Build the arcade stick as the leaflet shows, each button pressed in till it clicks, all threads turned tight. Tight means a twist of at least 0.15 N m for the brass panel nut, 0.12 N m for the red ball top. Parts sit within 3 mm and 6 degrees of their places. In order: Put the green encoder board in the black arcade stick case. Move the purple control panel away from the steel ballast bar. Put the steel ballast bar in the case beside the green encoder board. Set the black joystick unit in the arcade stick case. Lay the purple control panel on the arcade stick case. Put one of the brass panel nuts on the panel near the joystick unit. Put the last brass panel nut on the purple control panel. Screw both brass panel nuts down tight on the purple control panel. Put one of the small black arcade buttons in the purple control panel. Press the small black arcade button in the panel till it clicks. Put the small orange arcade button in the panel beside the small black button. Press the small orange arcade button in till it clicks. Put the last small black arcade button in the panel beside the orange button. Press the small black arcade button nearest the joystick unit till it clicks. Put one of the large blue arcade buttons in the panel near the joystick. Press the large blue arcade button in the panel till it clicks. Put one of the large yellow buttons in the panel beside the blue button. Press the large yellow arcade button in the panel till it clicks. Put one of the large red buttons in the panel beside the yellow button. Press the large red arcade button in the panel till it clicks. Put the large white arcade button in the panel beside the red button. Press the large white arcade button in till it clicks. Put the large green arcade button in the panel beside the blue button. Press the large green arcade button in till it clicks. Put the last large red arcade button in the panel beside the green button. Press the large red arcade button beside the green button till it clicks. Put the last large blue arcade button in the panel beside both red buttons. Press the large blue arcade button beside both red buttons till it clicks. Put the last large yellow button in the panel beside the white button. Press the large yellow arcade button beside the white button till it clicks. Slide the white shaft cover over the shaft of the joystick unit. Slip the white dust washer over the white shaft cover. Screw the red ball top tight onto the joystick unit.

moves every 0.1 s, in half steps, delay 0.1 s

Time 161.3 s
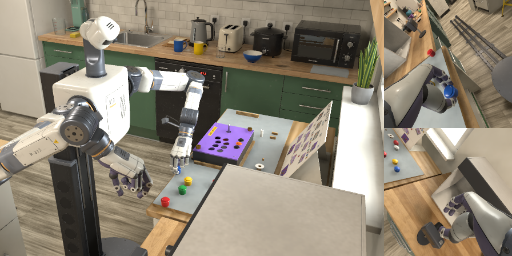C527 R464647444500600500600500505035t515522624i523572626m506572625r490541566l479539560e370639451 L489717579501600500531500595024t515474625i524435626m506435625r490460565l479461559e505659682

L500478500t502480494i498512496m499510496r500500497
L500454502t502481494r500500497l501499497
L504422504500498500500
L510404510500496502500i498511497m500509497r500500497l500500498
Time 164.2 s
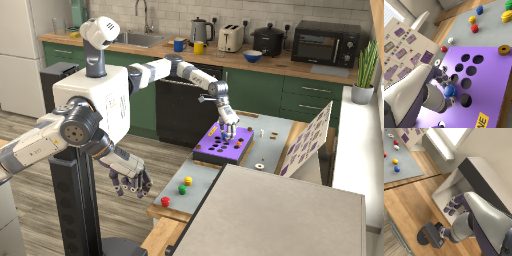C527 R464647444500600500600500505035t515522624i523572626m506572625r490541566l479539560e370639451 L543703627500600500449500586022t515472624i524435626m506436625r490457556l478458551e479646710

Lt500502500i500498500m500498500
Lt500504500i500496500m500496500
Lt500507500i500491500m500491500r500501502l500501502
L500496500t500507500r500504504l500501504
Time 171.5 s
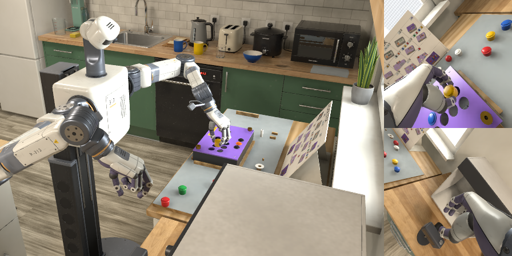C527 R464647444500600500600500504035t515522624i523572626m506572625r490541566l479539560e370639451 L534696605500600500420500560022t515472624i524435625m506435625r490458557l478458551e494642698

L550506570500520498500
L531516543500514498500
L513526520
L502532502
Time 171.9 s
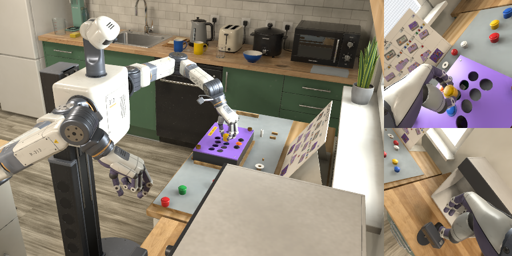C527 R464647444500600500600500504035t515522624i523572626m506572625r490541566l479539560e370639451 L543698617500600500428500570022t515472624i524435625m506435625r490458556l478458551e485642706

L500532500
L500522498
hold
hold
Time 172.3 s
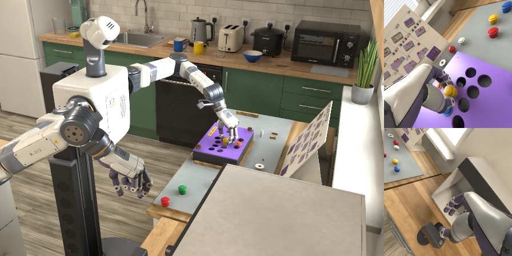C527 R464647444500600500600500504035t515522624i523572626m506572625r490541566l479539560e370639451 L543703618501600500428500570022t515472624i524435625m506435625r490458556l478458551e485644706

hold
L500500500t501491498i499504499m500505498
L500502500t500499500i500501500m500501500
Lt500502500i500498500m500498500
Lt500504500i500496500m500496500
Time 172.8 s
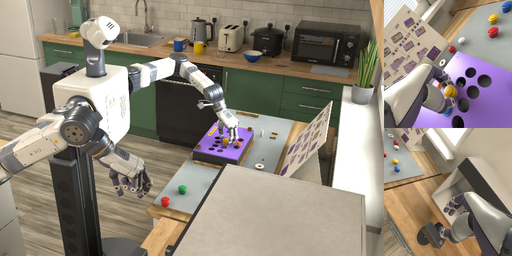C527 R464647444500600500600500505035t515522624i523572626m506572625r490541566l479539560e370639451 L543703618501600500428500570024t515474624i524435625m507435625r490458556l478458551e485644706

Lt500507500i500492500m500492500r500501502l500501501
L500496500i500493500m500492500r500503503l501503503
L500482500498500498500t500503500m500495500r500501506l500501504
L502468500496500496500m500499500r500501504l500501503
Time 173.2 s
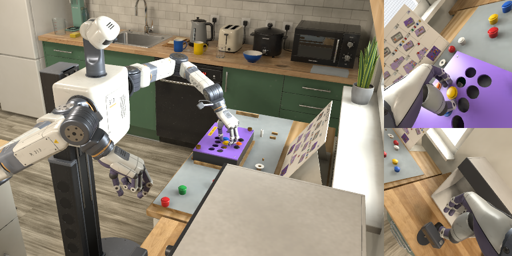C527 R464647444500600500600500505035t515522624i523572626m506572625r490541566l479539560e370639451 L543703617501600500428500570038t515480624i524427625m507426625r490460559l478460553e485644706

L510466490490500490500r500500503l501501506
L519476481488500486500r500500502
L521496477488500488500r500500502
L519516481492500492500r500500502e510502494
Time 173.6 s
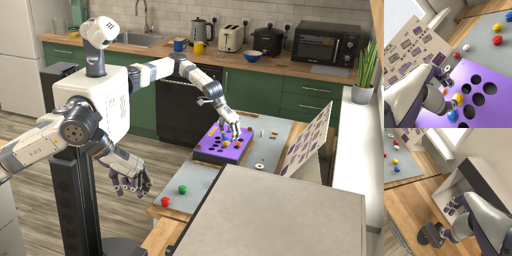C527 R463647444500600500600500505035t515522624i523572626m506572625r490541566l479539560e370639451 L546697615507600494429510569039t515480624i524426625m507426625r490460563l479461559e484643707

L512532488496500496500r500500502e510502494
L508538494r500500502
L502540498
L502548500500500500500
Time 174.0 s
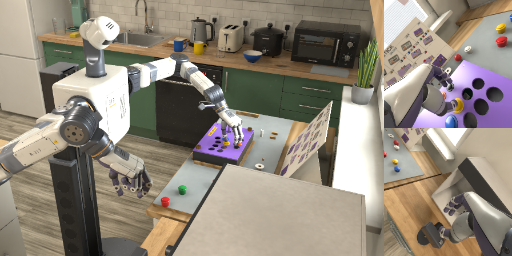C527 R463647444500600500600500505035t515522624i523572626m506572625r490541566l479539560e370639451 L548701613510599491429514569040t515481624i524426625m507426625r490460565l479461559e486644705

L504548502
L506548502
Lt503500502
Lt504500502
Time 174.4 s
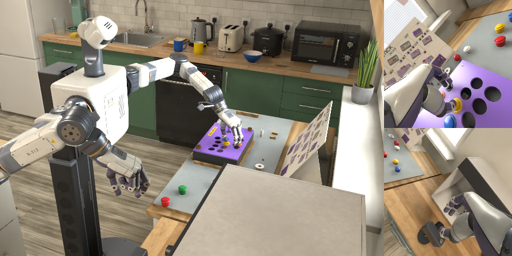C527 R462647444500600500600500505035t515522624i523572626m506572625r490541566l479539560e370639451 L547701612510599491429513570039t513480623i524426625m507426625r490460566l479461559e487644705

Lt504500503
L506538500t505503503i499498500m500497500
L504522492t505504503
L497510470498502500500t506505502
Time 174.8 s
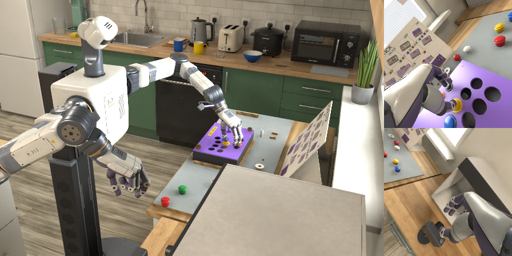C527 R462647444500600500600500504035t515522624i523572626m506572625r490541566l479539560e370639451 L547701612510599492429513570040t512480624i524425625m507425625r490460566l479461559e487644705

L484500436500506502500t507504501i500499500
L469494405500508504500t510502501
L465490391502510502500t505499500
L463490391504510502500t498498499e566498426
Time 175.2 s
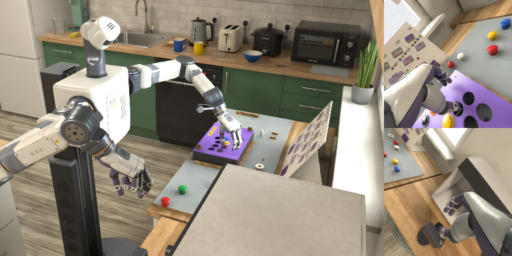C527 R464647444500600499600500504035t515522624i523572626m506572625r490541566l479539560e370640451 L545701602507599493431510572046t518485626i523424625m507423625r490460566l479461559e493645699

L465496391504510504500e566494420
L467498393504510506500t497499499
L467498393506510506500
L465498391506512504500
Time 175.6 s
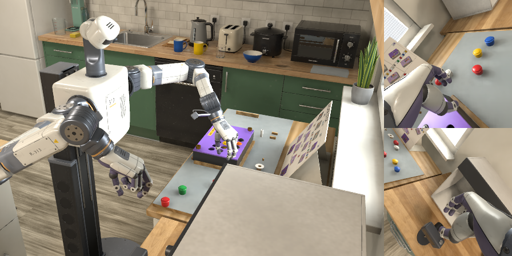C527 R464647444500600499600500504035t515522624i523572626m506572625r490541566l479539560e370639451 L538699581504600495436506577044t516483625i523424625m507423625r490460566l479461559e506644684

L465502393506510504500e547500397
L469516407504510504500e535506411
L478534433504506502500e524512429
Re498500500 L487548462502504502500
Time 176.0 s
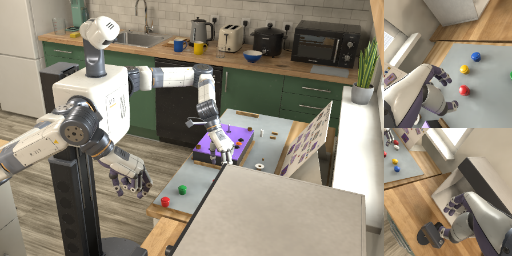C527 R463647443500600500600500504035t515522624i523572626m506572625r490541566l479539560e370639451 L531701560501600500442501581044t516483625i523424625m507423625r490460566l479461559e515644665

L494550484
L500538498
L500522502
hold
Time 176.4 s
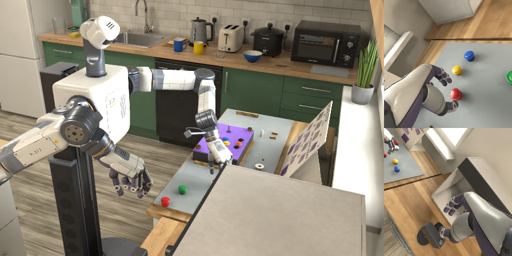C527 R464647444500600500600500505035t515522624i523572626m506572625r490541566l479539560e370639451 L529709556500600500443500582044t516483625i523424625m507423625r490460566l479461559e516648659

hold
L502514500
L502528500
L500538500
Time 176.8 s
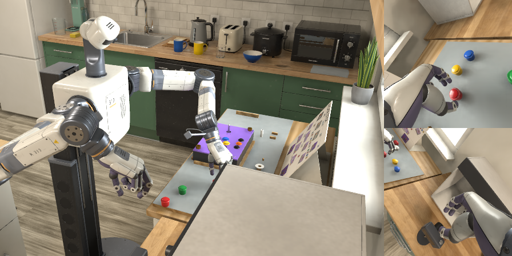C527 R464647443500600500600500505035t515522624i523572626m506572625r490541566l479539560e370639451 L529711556500600500443500582044t516483625i523424625m507423625r490460566l479461559e516649659

L500534500
L500522500
hold
hold
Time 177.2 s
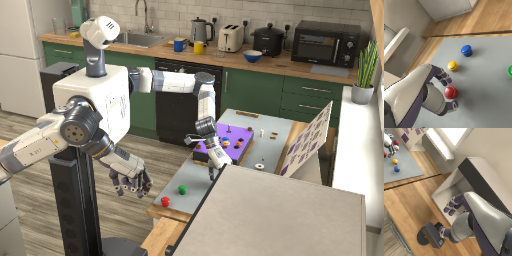C527 R464647444500600500600500504035t515522624i523572626m506572625r490541566l479539560e370639451 L530716556500600500443500582044t516483625i523424625m507423625r490460566l479461559e516653659

L500500500
hold
Lt499487500i500512500m500512500
L500502500
Lt500488500i500512500m500512500
Lt501495498i500503499m500502499
